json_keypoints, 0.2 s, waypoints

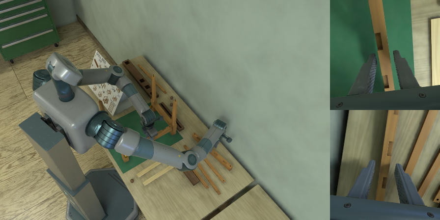R 628 -521 824, 0 0 -100, -99 15 0, 42. L 399 -169 851, 1 0 -100, -29 -96 0, 36. Base. Camera -289 -832 2448, 47 37 -80, 64 -77 2
{"right": {"points": [628.5, -521.0, 943.5, 658.5, -525.7, 823.4, 597.6, -516.6, 823.6]}, "left": {"points": [398.3, -168.8, 970.6, 391.0, -195.8, 850.6, 407.0, -142.4, 850.5]}, "base": [0.0, 0.0, 0.000]}

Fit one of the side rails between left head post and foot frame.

{"right": {"points": [628.4, -520.7, 918.5, 658.6, -525.5, 798.5, 597.6, -516.8, 798.6]}, "left": {"points": [398.8, -168.9, 976.6, 391.1, -196.4, 856.6, 407.0, -141.7, 856.5]}, "base": [-0.3, -0.1, 0.000]}
